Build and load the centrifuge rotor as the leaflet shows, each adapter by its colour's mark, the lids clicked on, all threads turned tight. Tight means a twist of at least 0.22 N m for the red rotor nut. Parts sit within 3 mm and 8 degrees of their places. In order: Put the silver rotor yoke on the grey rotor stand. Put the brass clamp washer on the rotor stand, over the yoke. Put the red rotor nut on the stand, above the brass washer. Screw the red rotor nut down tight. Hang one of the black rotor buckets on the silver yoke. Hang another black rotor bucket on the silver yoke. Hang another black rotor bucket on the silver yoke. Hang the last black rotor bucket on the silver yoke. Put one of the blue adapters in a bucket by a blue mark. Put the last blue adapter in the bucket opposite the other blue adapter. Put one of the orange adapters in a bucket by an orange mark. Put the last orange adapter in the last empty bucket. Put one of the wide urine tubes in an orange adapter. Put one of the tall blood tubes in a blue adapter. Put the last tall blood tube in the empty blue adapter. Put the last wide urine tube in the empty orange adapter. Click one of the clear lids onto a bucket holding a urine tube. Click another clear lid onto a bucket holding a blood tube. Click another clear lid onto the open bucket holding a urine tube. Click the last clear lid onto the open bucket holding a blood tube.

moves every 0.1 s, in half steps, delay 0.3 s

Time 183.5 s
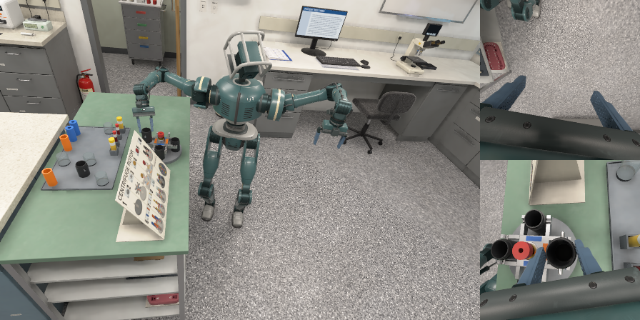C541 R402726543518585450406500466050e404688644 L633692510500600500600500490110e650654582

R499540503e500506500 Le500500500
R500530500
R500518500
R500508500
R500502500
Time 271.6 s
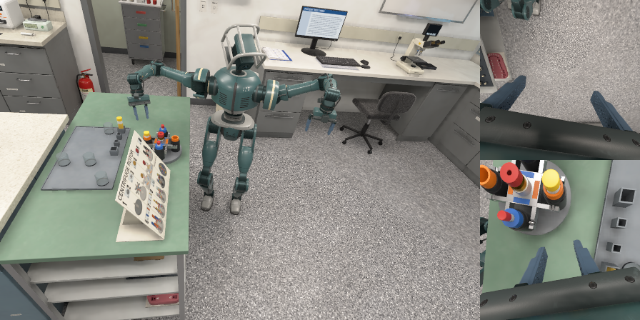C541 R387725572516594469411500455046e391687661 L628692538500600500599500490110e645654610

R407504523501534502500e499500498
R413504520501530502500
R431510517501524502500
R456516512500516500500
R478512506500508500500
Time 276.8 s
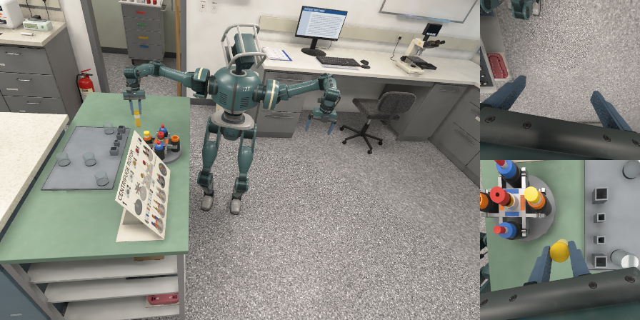C541 R386715568511594468406500465029e389687657 L628692538500600500599500490110e645653610

R600468461499472498500
R601474463499472498500
R599484464502472499500
R596504463500474500500
R588524465499476498500
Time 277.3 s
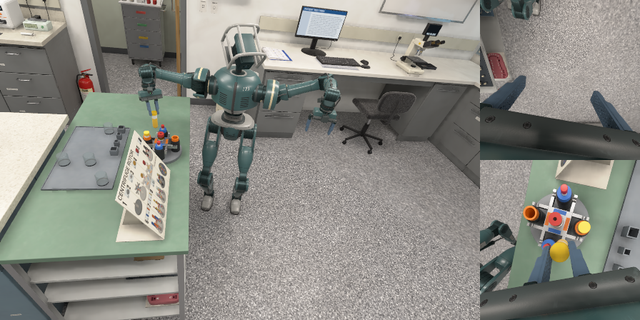C541 R414706558519594472419499442029e385685640 L628692538500600500599500490110e645653610

R564532475499482498500
R538532485499488498500
R518518494
R504506500
hold
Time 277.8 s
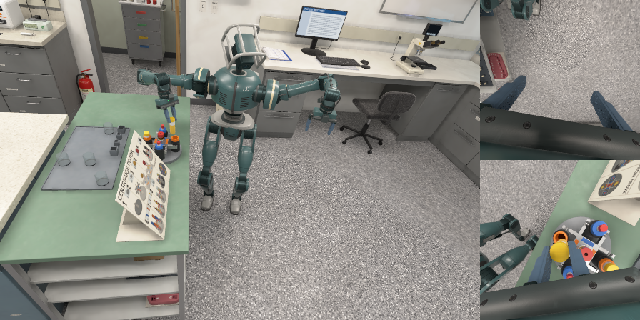C541 R438708549525594478434500425029e384684619 L628692538500600500599500490110e645653610

hold
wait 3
R499498498
hold
hold
hold
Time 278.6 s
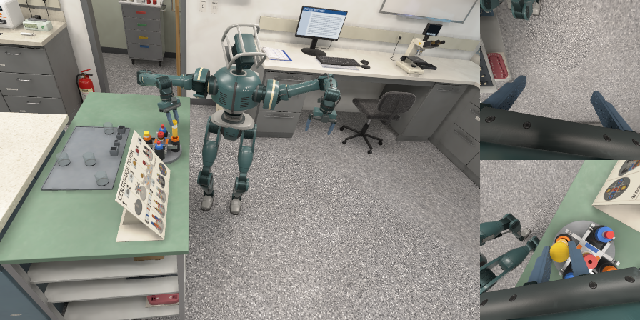C541 R440711548527594478436500423029e384685618 L628692538500600500599500490110e645653610

R503502501
R503506501
R501510502
R501514502
R500520500
R500528500
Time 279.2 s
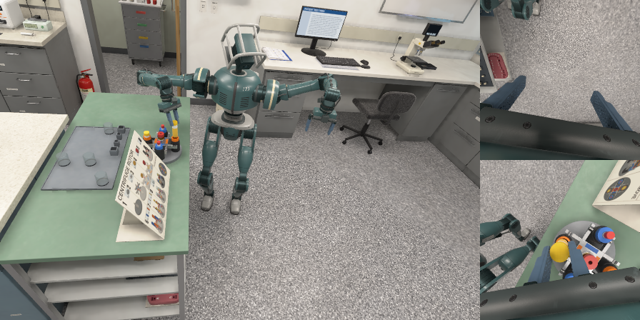C541 R440712548526594478436500423029e384685618 L628692538500600500599500490110e645653610

R500534500
R501540502
R501544502
R501544502
R501544502
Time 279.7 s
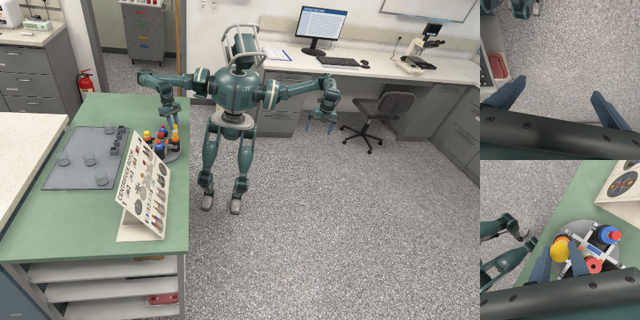C541 R440720548526594477436500423029e384686621 L628692538500600500599500490110e645653610

R501540502
R501530502
R501520502
hold
R501510502503500501500
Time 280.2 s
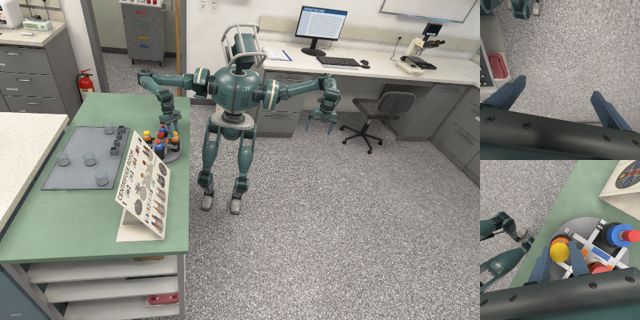C541 R440730548526594477436499423029e384687623 L628692538500600500599500490110e645653610

hold
hold
R500510500502500499513
hold
hold
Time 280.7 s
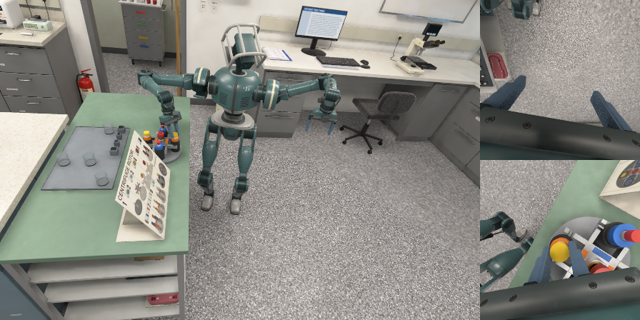C541 R440731548526594477436499424029e384688623 L628692538500600500599500490110e645653610

R500500500
R498496501
R497474499
R491452501500502500500
R464458509503514501500
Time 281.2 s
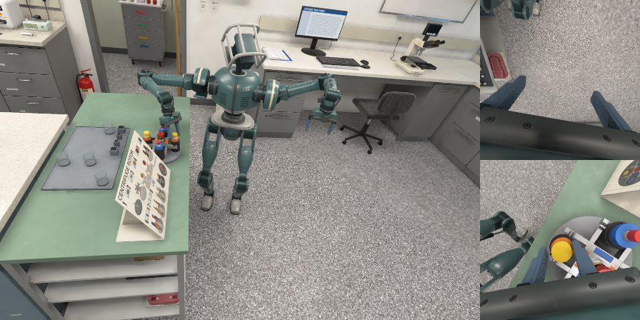C541 R440732548526594478436500423042e384688623 L628692538500600500599500490110e645653610

R430476519503526501500
R412490523501532502500
R408498525502534503526e503494570
R408502525504536502500e506498563
R407502526503536501500e509498555
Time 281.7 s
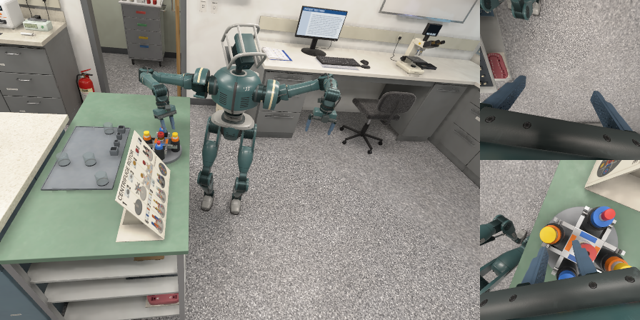C541 R429724551523594475426500433042e384686629 L628692538500600500599500490110e645653610

R407506526503534501500e509500552
R407512526502534503500
R407516526502534503500
R408518525503534501500
R408518525503534501500
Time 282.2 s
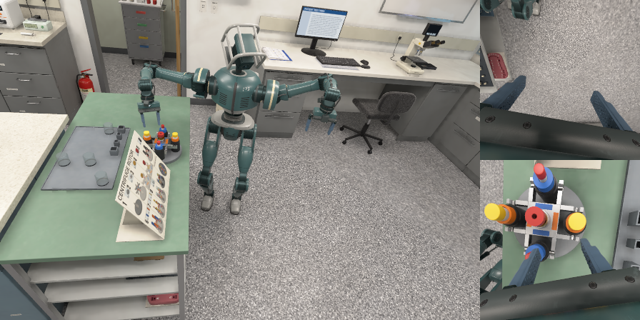C541 R401725558511595471407500464068e386685648 L628692538500600500599500490110e645653610

R407518526504534502500
R408516528504536502500e504500511
R408516528503536501500e503504510
R408516528503534501500
R408518528503534501500
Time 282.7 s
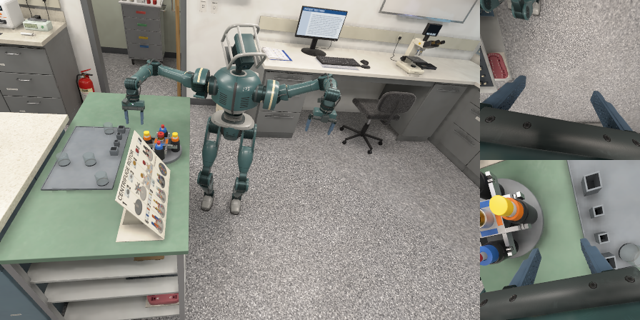C541 R378729565502596472400500493068e388683654 L628692538500600500599500490110e645653610

R409518527503534501500
R409518527503534501500
R411516526503534501500
R417516525503532501500
R437518518503524501500
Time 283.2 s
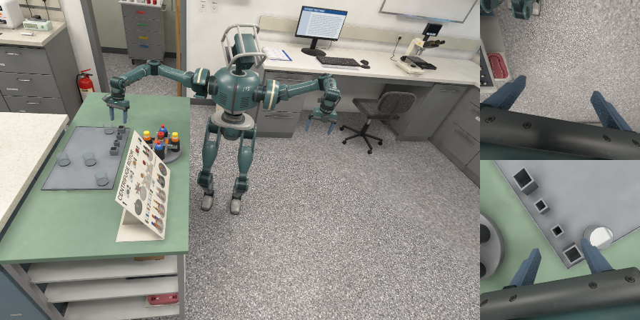C541 R353734572494597475403501526068e389683654 L628692538500600500599500490110e645654610

R459520512501516502500
R481514507
hold
R500500500
hold
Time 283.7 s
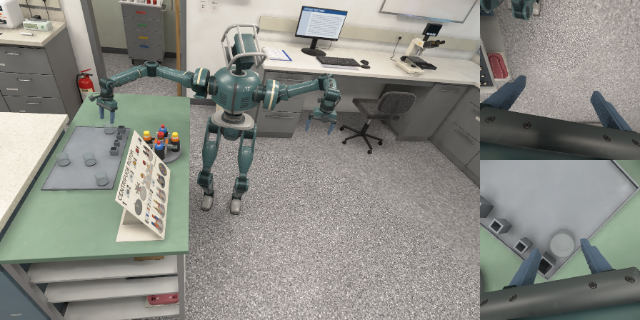C541 R335739577489597479412500547068e387683649 L628692538500600500599500490110e645654610

R500504500
R500522500e497510499
R502540499
R502546499500500500500
R501546502
R500532500
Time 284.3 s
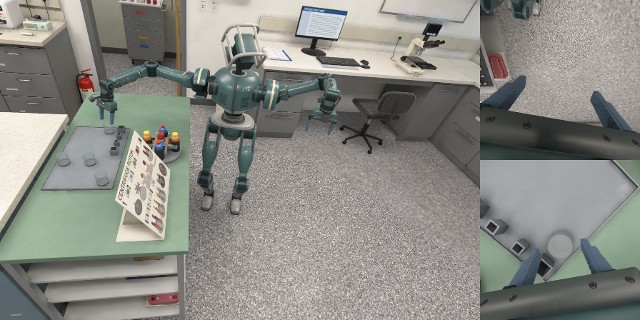C541 R335741577489597479412500547068e387684649 L628692538500600500599500490110e645653610

R500520500
hold
R500502500
hold
R500500500500500500460
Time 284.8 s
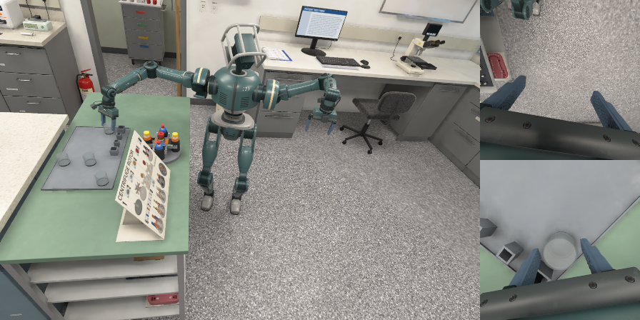C541 R335751577489597479412500547068e386685648 L628692538500600500599500490110e645653610

R500500500500500500460
R500500500500500500460
R500500500500500500460
R500500500500500500460
R500500500500500500490
R500494500500500500490
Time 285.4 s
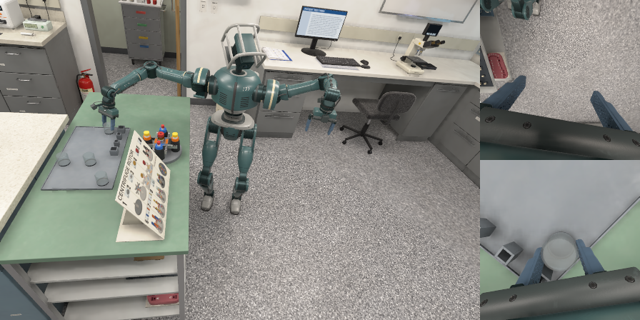C541 R335752577489597479412500547051e386685648 L628692538500600500599500490110e645653610

R500482500500500500490
R500470500
R500464500
R500470500
hold
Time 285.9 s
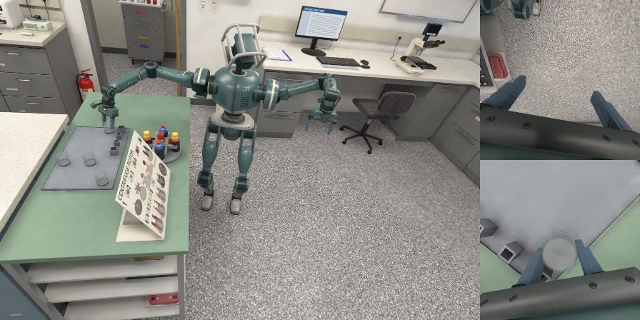C541 R335749577489597479412500547051e386684648 L628692538500600500599500490110e645653610

hold
R500500500
hold
R513490495500496500500
R535474489500488500500
R561464481500478500500
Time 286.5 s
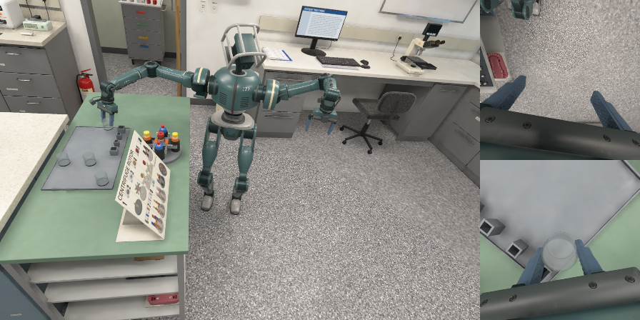C541 R335744577489597479412500547051e387684649 L628692538500600500599500490110e645653610

R583464475499472498500
R592468472501468497500e506504518
R594470471502466499500
R594472471500468500500
R596472470499468498500
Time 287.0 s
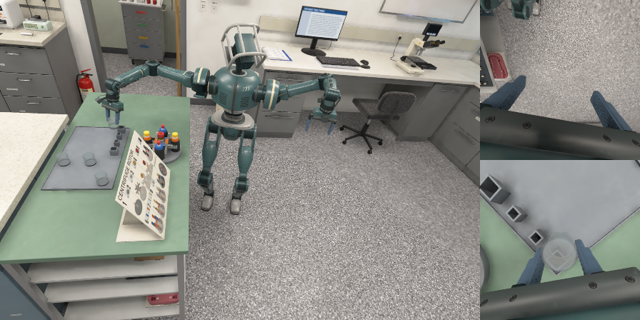C541 R348738574492597477406500534051e388683653 L628692538500600500599500490110e645653610

R597470472501466497500
R596472470501466497500
R596472470499466498500
R597470472499466498500e490512471
R595470473500468500500
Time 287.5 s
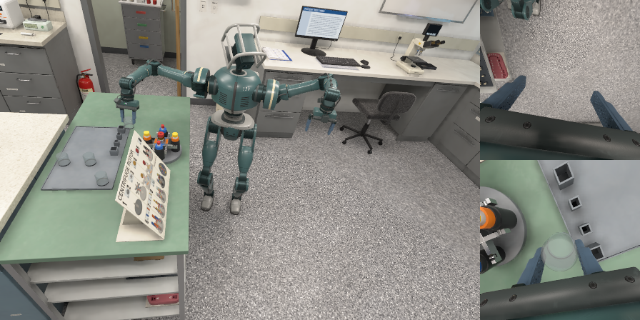C541 R374729566499597476400500503051e388683653 L628692538500600500599500490110e645653610

R594470471500468500500
R594472471501468497500
R595474473501468497500
R597478472500466500500
R597486472500466500500
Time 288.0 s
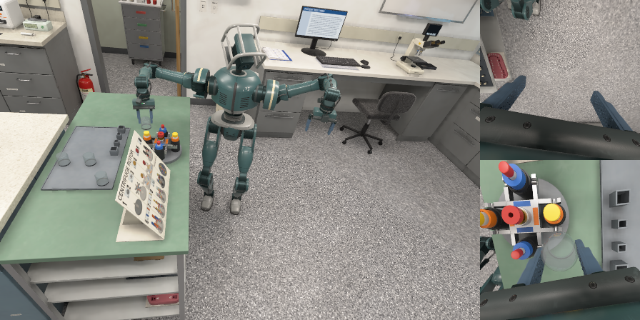C541 R400721559506597477404499471051e385685644 L628692538500600500599500490110e645653610

R595494473499466498500
R592498475499468498500
R578502478500472500500
R556506484500480500500
R532508491499490498500
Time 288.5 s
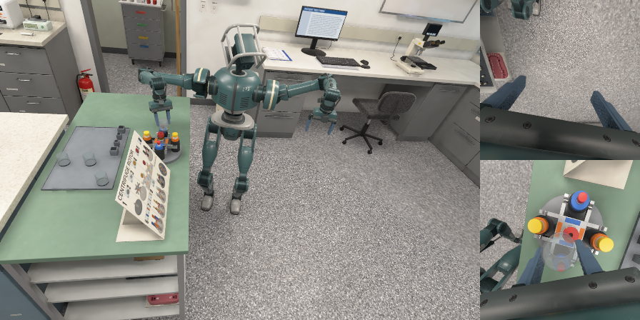C541 R426716551513597480418500443051e384686625 L628692538500600500599500490110e645653610

R512504497499496498500
hold
hold
R500502500
R502504499
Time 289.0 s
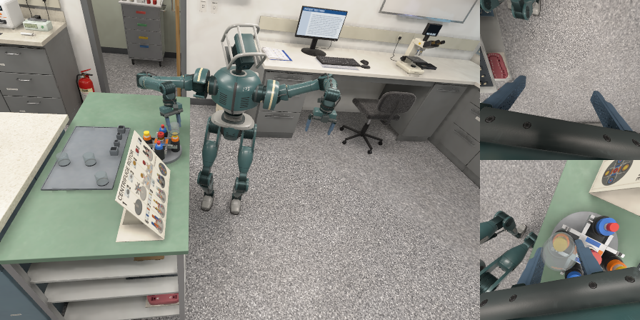C541 R440718548517597482428500431051e385687613 L628692538500600500599500490110e645653610

R502508499
R500512500
R498518501
R498522501
R500530500
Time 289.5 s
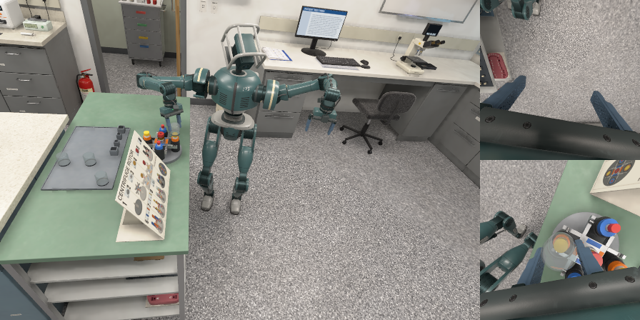C541 R440719548517597482428500430051e385687613 L628692538500600500599500490110e645653610

R500536500
R500538500
R501534502
R500526500
R500518500
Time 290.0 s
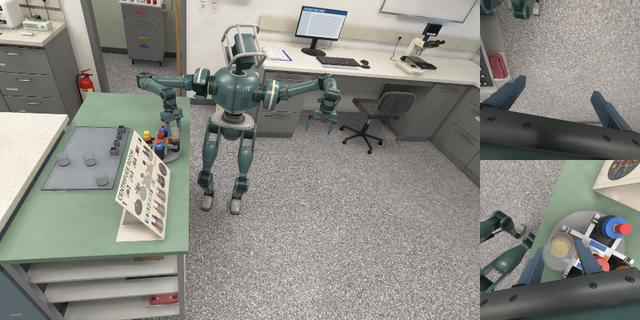C541 R440727548517597482428500430051e385688615 L628692538500600500599500490110e645653610

R500514500
R502514499
R502520499503500501500
R502528499
R503534498
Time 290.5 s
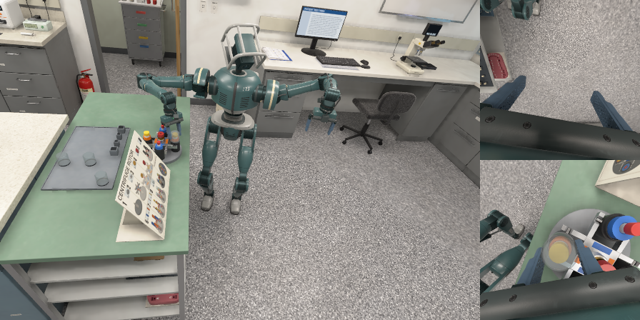C541 R440732548517597482428499431051e384689616 L628692538500600499599500490110e645653610

R503538498
R503540498
hold
hold
hold
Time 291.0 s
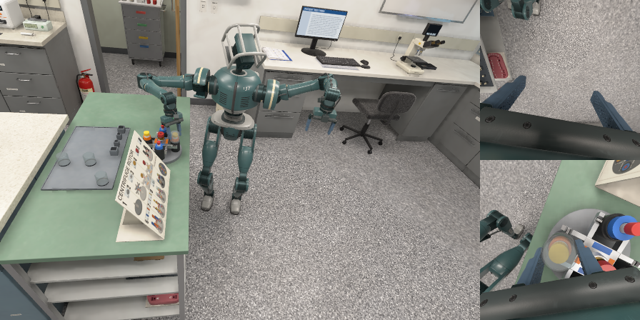C541 R440732548517597482428499431051e384689616 L628692539500600499599500490110e645653610

R502522499
R502508499
R501496502503500501500e498490497
R501488502
R501486502
hold
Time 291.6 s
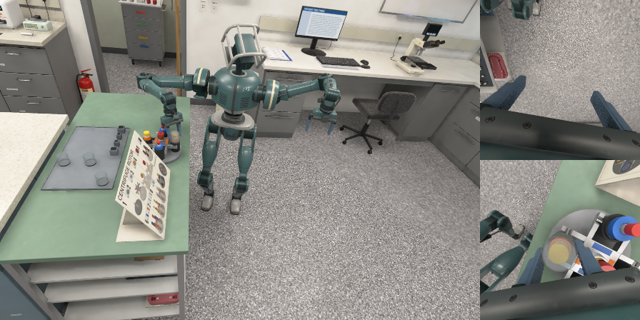C541 R440732548517597482428500431051e384690616 L628692538500600500599500490110e645654610

hold
hold
R499500498
R498504497
R498508497
R500508500
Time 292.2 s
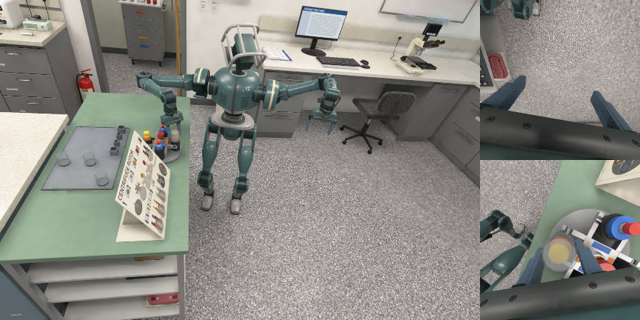C541 R440731548517597483428500431051e384688616 L628692538500600500599500490110e645653610

R500504500
hold
hold
R500500500500500500513
hold
hold
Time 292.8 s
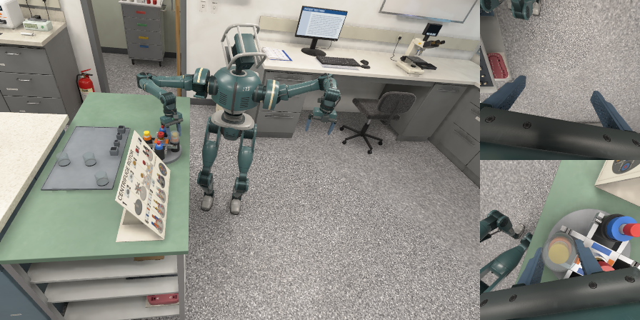C541 R440732547517597483428500431051e384688616 L628692538500600500599500490110e645653610

hold
R501486502
R500462500
R499436498
R494416497499502498500
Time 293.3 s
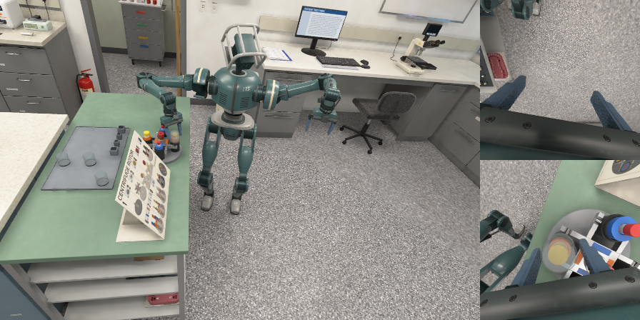C541 R440732547517597483428500431064e384688616 L628692538500600500599500490110e645653610

R471430486499512498500
R439468475496524498500
R418498466495530496504
R410510464493534495500
R410514464492534498500
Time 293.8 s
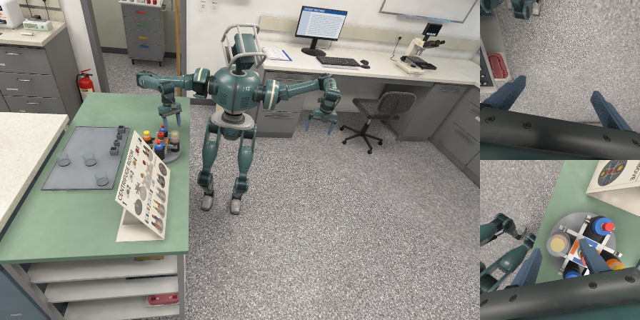C541 R437716546517597481425500434064e385686614 L628692538500600500599500490110e645653610

R411520466492534498500
R411522466492534498500
R411524466492534498500
R410524464493534500500
R410524464493534500500
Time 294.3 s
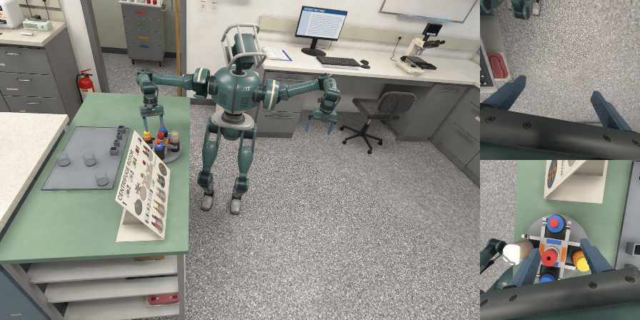C541 R413718536513595471409500460068e384686622 L628692538500600500599500490110e645653610

R413522465491534501500
R411522466491536501500
R411524466492534502500
R411524466492534502500
R410522464492534502500
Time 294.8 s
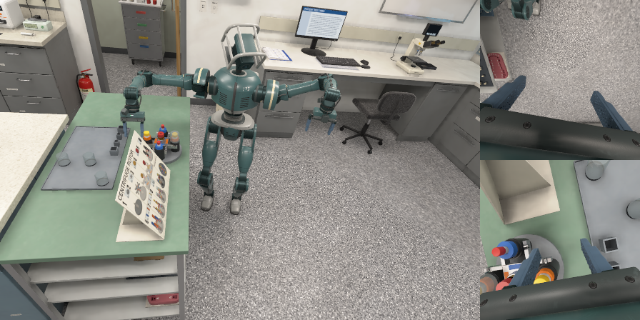C541 R389724527504592461400500491068e384688622 L628692538500600500599500490110e645653610

R410522464492534502500e503502466
R409522467490534503500
R409520467491534505500
R412522468493534504500
R416520466493532504500
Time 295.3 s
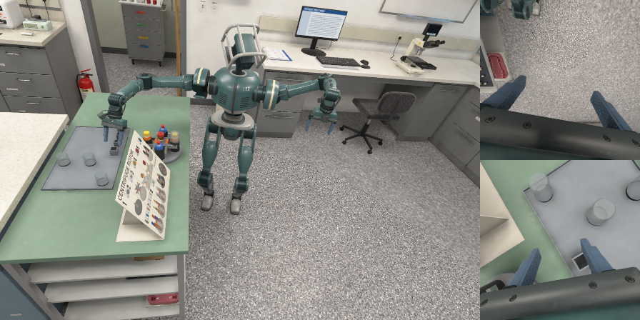C541 R364731517490589456403501523068e385689615 L628692538500600500599500490110e645653610

R428520472494528506500
R450522481496520505500
R470518487498512504500
R487510494
hold
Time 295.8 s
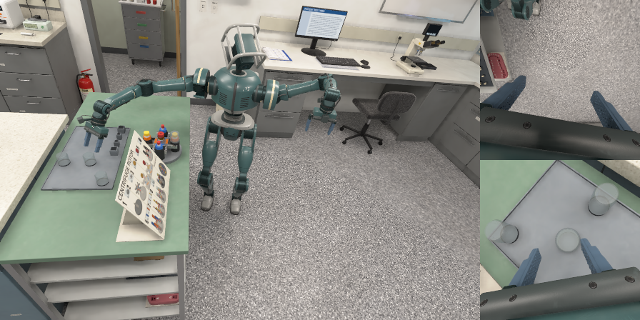C541 R341736509474586456414500551068e389692600 L628692538500600500599500490110e645653610

hold
hold
R501522497498500501500
R502542496
R503548498
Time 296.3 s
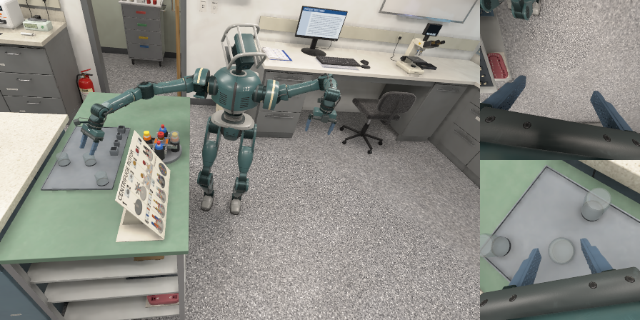C541 R336739507470585456417500556068e390693596 L628692538500600500599500490110e645653610

R502544499
R500532500
R500520500
R500510500
hold
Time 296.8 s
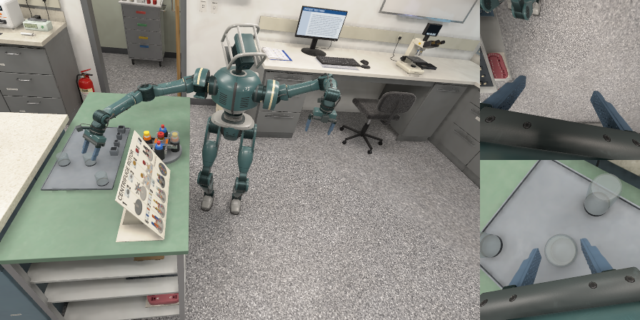C541 R337749507470585456417500556068e391696596 L628692538500600500599500490110e645653610

hold
R500498500499500498460
R500498500499500498460
R498500501500500500460
R498500501501500502460
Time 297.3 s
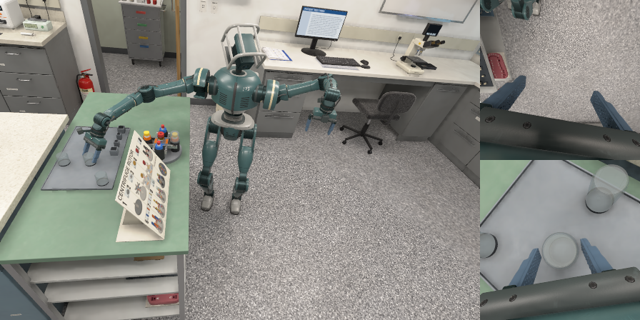C541 R337751507470585456417500556068e391697595 L628692538500600500599500490110e645653610

R500502500500500500490
R500502500500500500490
R500500500500500500490
R500490500
R500476500
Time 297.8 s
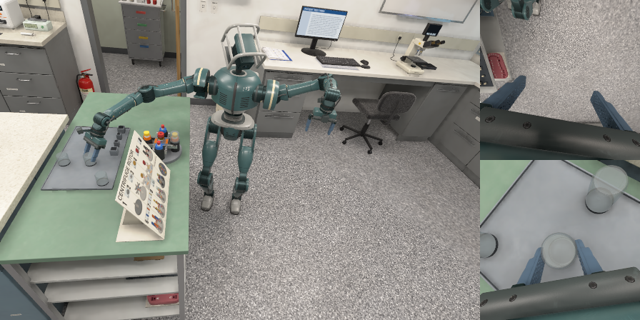C541 R337751507471585456417500556051e391697596 L628692538500600500599500490110e645653610

R500466500
R500466500
R500476500
hold
hold
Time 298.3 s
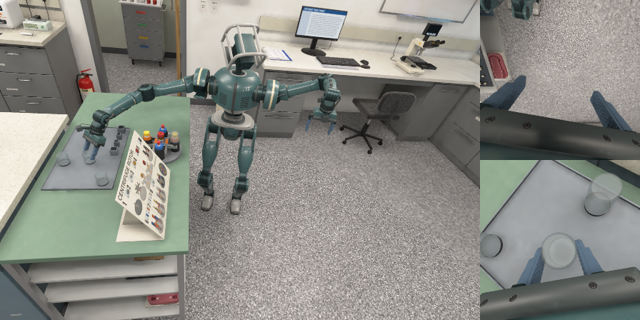C541 R337747507471585456417500556051e391696596 L628692538500600500599500490110e645653610

hold
R520490511500490500500
R543480526500478500500
R558470540500470500500
R567468544501466497500
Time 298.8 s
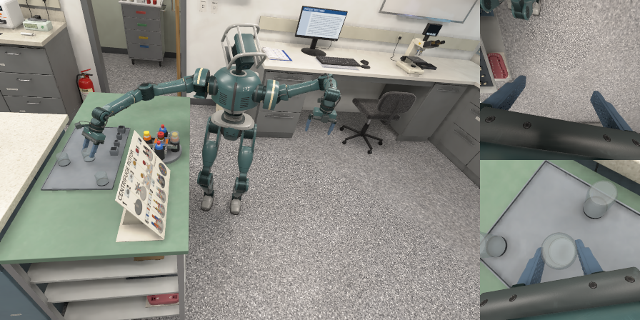C541 R337744507471585455416500555051e390695597 L628692538500600500599500490110e645653610

R570466545501466497500
R570466545502464499500
R570466545502464499500
R571466547501464497500
R571466547501464497500
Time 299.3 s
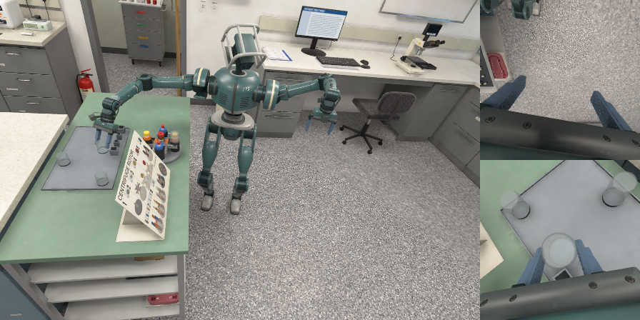C541 R354735518484584449404500529051e384691616 L628692538500600500599500490110e645653610

R571466547501464497500
R570464545499464498500
R570464545500464500500
R572464549502464499500
R572466549501464497500e505498541
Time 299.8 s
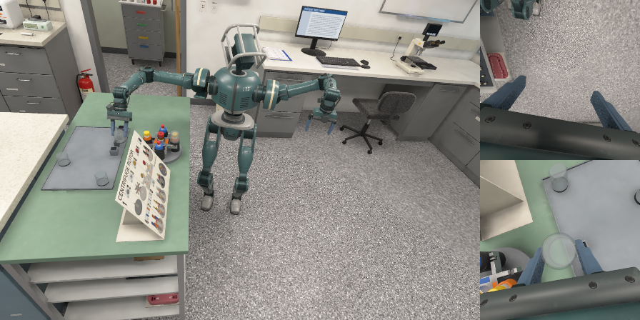C541 R373726531502585447400500496051e384686633 L628692538500600500599500490110e645653610

R569472548499464498500
R569478548500464500500
R570486550502464499500
R570494550502464499500
R569498548499464498500
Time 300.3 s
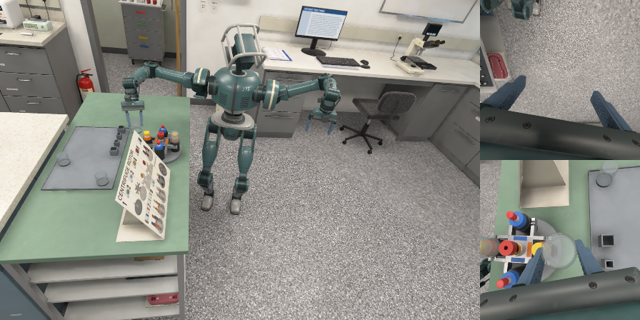C541 R392717544519585450407499464051e386684645 L628692538500600500599500490110e645653610

R569498548499464498500
R565498548502466499500
R561498546502468499500
R547502533500476500500
R531508521500484500500
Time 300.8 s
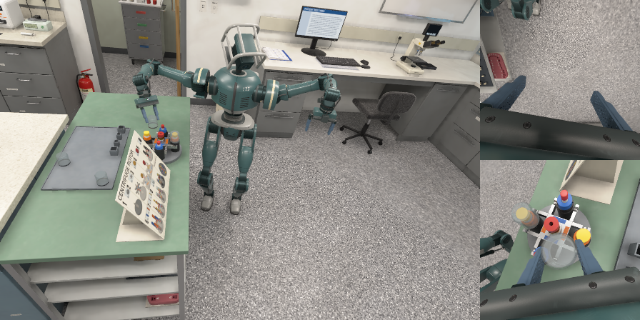C541 R410716558534585459424500435051e388682654 L628692538500600500599500490110e645653610

R516508512
R505504504502496499500
hold
hold
R500502500
